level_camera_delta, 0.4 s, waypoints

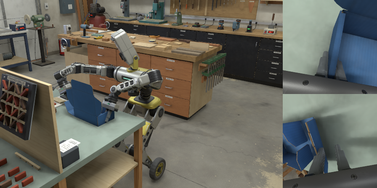R -518 791 1806, 40 86 -31, -69 50 52, 24. L -233 827 1585, -32 85 -41, -79 0 61, 9. Base. Camera 1650, 0 37 93, 100 -1 0

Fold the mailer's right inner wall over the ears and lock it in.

R526471481500500500545 L500503500499500500498 B500500500
